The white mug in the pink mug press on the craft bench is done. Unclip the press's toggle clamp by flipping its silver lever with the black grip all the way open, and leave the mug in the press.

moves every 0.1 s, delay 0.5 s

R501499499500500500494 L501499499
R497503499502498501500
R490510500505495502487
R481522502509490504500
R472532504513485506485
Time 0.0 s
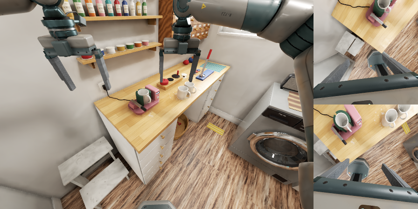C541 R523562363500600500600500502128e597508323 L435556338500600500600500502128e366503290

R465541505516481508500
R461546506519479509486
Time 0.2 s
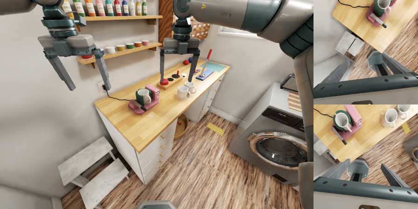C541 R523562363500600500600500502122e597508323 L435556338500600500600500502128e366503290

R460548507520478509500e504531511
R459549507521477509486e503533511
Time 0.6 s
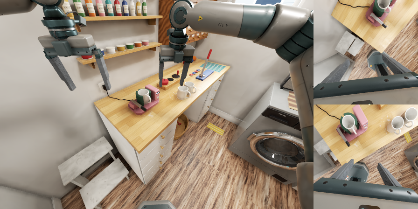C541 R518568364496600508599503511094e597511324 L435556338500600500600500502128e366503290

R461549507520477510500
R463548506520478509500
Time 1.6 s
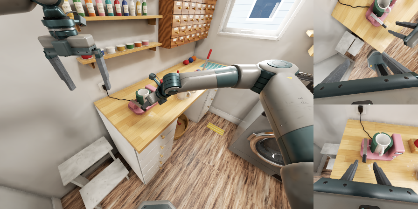C541 R486608371457579544572501569058e599542332 L435556338500600500600500502128e366503290

hold
R502499499
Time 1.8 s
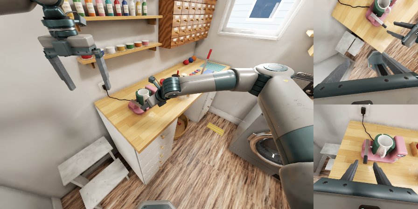C541 R484609371455577545570500571058e599545333 L435556338500600500600500502128e366503290

R502498499
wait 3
R493512506502499503500
R485526513504499505500
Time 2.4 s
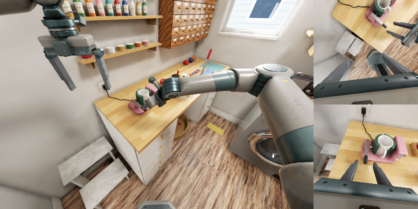C541 R484609371454577545570500571058e599545333 L435556338500600500600500502128e366503290

R478539520506499506500
R475542523507499507500
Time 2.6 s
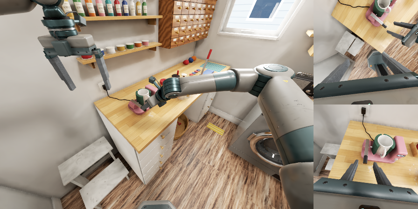C541 R485609371454577545570500571058e599545333 L435556338500600500600500502128e366503290

R477536521506499506500
R482527516505499505500
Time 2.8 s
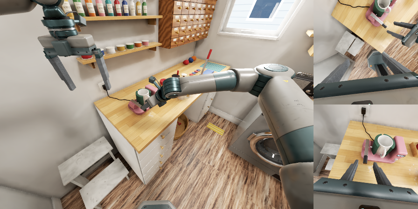C541 R485609371454577545570500571058e599545333 L435556338500600500600500502128e366503290

R489515509
R496507503502500502500
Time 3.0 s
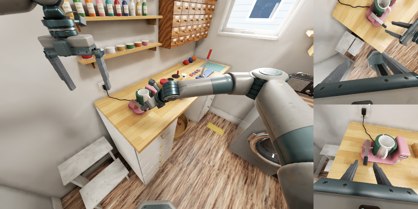C541 R482614374452574546570500572058e598549333 L435556338500600500600500502128e366503290

hold
R501499499501500501460
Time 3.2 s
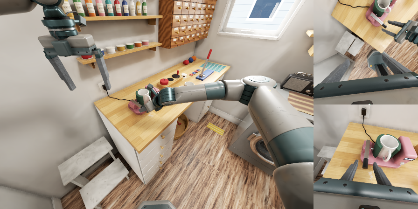C541 R477621378449571549569500572058e596557334 L435556338500600500600500502128e366503290

R501499499500500500460
R501499499500500500460
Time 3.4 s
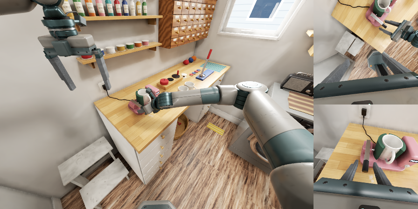C541 R475625380447569550569500573058e593563335 L435556338500600500600500502128e366503290

R501499499500500500490
R501499499500500500490
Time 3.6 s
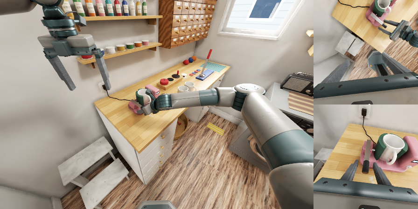C541 R474627381446567551569500573058e593566335 L435556338500600500600500502128e366503290

R501499499500500500490
hold
